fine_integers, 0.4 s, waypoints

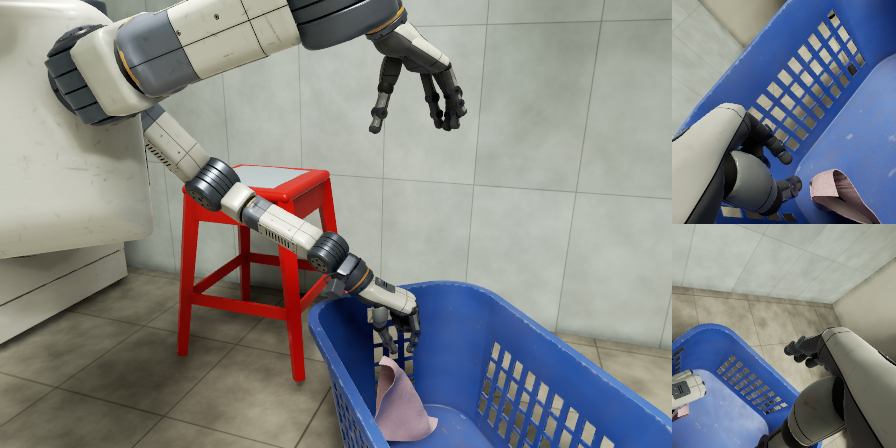R 457 -150 631, -1 0 -100, 100 4 -1, 96, tips 15 -12 123, 21 106 124, 4 106 125, -13 107 122, -28 104 102. L 499 -89 216, 15 -9 -99, -84 52 -17, 5, tips 15 -33 124, 16 -62 125, 6 -44 71, -10 -41 62, -21 -40 57. Camera 46 -766 715, 41 86 -31, 90 -43 -1
45736,-14967,63056,-21725,-22663,136,9600,1497,-1205,12306,2111,10565,12424,396,10632,12532,-1254,10668,12163,-2815,10435,10223,49859,-8905,21573,-14786,26660,-2299,539,1510,-3260,12400,1592,-6163,12547,615,-4435,7090,-1026,-4079,6244,-2139,-3953,5667

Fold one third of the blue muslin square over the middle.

45738,-14975,63080,-21726,-22664,135,9600,1492,-1200,12307,2112,10562,12425,393,10631,12533,-1256,10666,12164,-2816,10434,10224,48866,-6883,36582,-14108,26866,-1900,1969,1526,-2291,12398,1526,-7007,12504,615,-4381,7349,-1040,-4049,6508,-2098,-3921,5904
